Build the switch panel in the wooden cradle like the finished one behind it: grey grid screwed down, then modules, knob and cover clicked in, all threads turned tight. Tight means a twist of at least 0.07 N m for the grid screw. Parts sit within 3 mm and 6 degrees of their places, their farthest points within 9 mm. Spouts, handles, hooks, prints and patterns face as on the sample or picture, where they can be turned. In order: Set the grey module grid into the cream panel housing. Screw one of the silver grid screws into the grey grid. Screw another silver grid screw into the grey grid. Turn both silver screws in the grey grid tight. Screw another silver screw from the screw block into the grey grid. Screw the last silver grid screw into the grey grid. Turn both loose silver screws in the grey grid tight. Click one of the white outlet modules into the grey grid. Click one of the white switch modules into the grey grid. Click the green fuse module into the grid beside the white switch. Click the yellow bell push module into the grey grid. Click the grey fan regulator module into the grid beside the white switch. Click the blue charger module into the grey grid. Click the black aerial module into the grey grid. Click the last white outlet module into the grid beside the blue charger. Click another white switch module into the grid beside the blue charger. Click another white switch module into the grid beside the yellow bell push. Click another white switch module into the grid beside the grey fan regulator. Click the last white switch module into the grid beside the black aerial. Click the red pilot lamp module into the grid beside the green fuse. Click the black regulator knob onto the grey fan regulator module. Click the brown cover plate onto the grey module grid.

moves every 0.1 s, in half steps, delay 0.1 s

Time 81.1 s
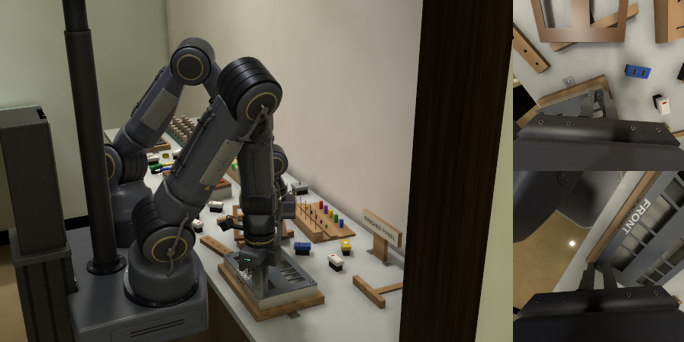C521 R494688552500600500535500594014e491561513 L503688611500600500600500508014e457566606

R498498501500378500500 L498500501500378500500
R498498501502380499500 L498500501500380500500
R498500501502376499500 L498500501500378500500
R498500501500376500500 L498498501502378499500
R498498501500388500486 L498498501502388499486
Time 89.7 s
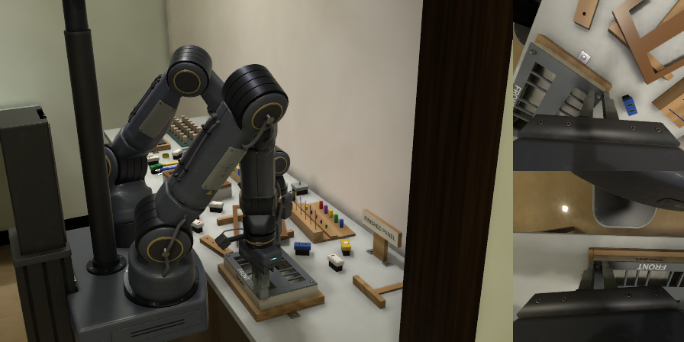C521 R494688552500600500441501581014e493564510 L503688611500600500548500588014e456569594

R498500501500386500486 L498500501500388500486
R498500501500428500500 L498500501500428500500
R498498501500472500500 L498500501500472500500
hold
L496498501
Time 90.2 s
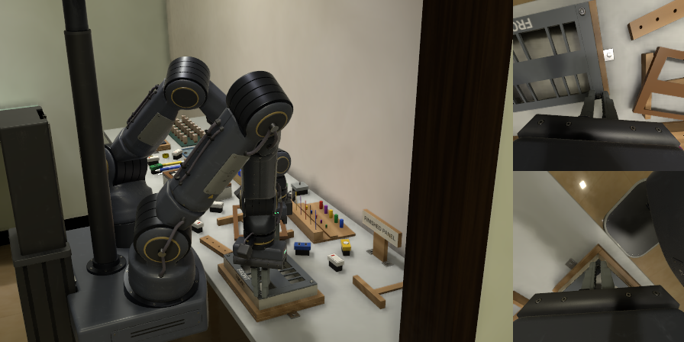C521 R494688552500600500404500528008e495566507 L503688611500600500485500599008e456573584

hold
hold
hold
R498498501500548500500 L498498501500548500500
R498498501500598500500 L498498501500598500500
R499498503500620500500 L498498501500620500500
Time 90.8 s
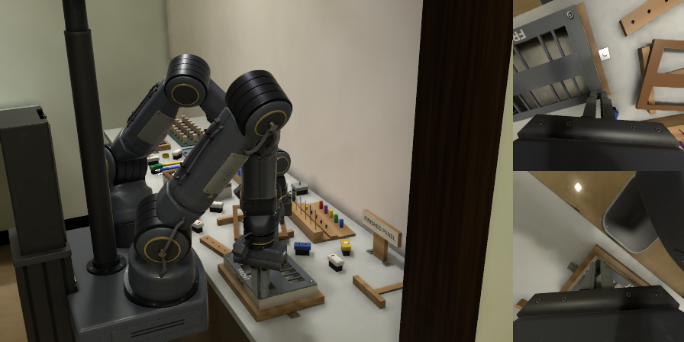C521 R494688551500600500413500549007e494565507 L503688611500600500508500600007e456572585

R498498501500622500500 L496498501498622501500
R498498501499622498500 L496498501498622501500
R496498501499620498500 L498498501497620499500
R496498501500622500500 L498498501498620501500
R498498501500620500500 L498498501498620501500
